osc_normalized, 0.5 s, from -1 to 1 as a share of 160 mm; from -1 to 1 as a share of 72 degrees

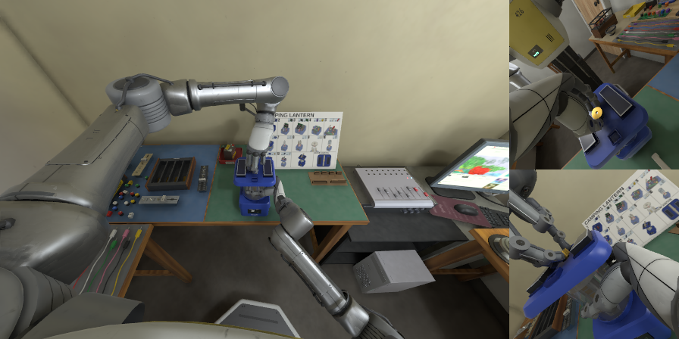R 564 72 164, 31 92 -23, 95 -32 0, 88, tips 10 -2 134, 25 102 136, 6 103 135, -11 103 131. L 565 70 258, 0 0 -100, 99 -10 0, 25, tips 15 -30 133, 26 -72 135, 6 -71 135, -11 -46 60. Base. Head 8 46. Camera 135 11 684, 69 10 -72, 14 -99 0

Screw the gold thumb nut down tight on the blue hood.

[0.000, 0.001, 0.000, 0.000, 0.000, 0.000, -0.41, 0.000, 0.000, 0.000, 0.000, 0.000, 0.000, 0.000, 0.000, 0.000, 0.000, 0.000, 0.000, -0.023, 0.005, 0.025, 0.002, -0.006, 0.669, 0.48, -0.001, 0.007, 0.001, 0.001, -0.007, 0.000, 0.006, -0.007, 0.006, 0.000, 0.017, 0.045, 0.000, 0.000, 0.000, 0.000, 0.000]
